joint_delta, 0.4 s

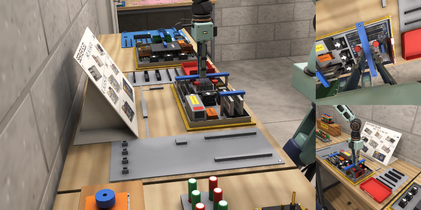R joints 12 23 -28 117 16 43 -49, 375 -244 89, 1 0 -100, -1 -100 0, 21. Torso joints 369. Base. Camera 637 1000 511, -7 -92 -40, -99 10 -6

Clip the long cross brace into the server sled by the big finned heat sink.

R499496500505498498502512 B500500500
